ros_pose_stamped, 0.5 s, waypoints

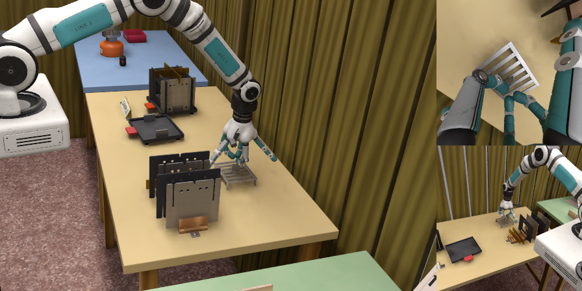R 687 12 889, 0 7 -100, 10 99 7, 13, tips 0 -14 132, 113 -37 129, 8 12 133, -9 12 132, -113 -37 129. Base. Camera -4 -1126 1637, 42 78 -47, 89 -45 7
pose: {position: {x: 0.6873, y: 0.0120, z: 0.8885}, orientation: {x: 0.053, y: 0.998, z: 0.035, w: 0.000}}
gripper: {position: 0.0131}
thumb: {thumb_x: 0.0000, thumb_y: -0.0144, thumb_z: 0.1322}
index: {index_x: 0.1130, index_y: -0.0365, index_z: 0.1290}
middle: {middle_x: 0.0082, middle_y: 0.0120, middle_z: 0.1325}
ring: {ring_x: -0.0088, ring_y: 0.0119, ring_z: 0.1323}
little: {little_x: -0.1131, little_y: -0.0370, little_z: 0.1289}
base: {forward: 0.0000, left: 0.0000, turn_left: 0.000}

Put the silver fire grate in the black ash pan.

pose: {position: {x: 0.6878, y: 0.0127, z: 0.8644}, orientation: {x: 0.053, y: 0.998, z: 0.037, w: 0.002}}
thumb: {thumb_x: 0.0000, thumb_y: -0.0145, thumb_z: 0.1322}
index: {index_x: 0.1129, index_y: -0.0362, index_z: 0.1293}
middle: {middle_x: 0.0076, middle_y: 0.0110, middle_z: 0.1326}
ring: {ring_x: -0.0087, ring_y: 0.0118, ring_z: 0.1324}
little: {little_x: -0.1133, little_y: -0.0372, little_z: 0.1288}
base: {forward: -0.0001, left: 0.0002, turn_left: 0.000}
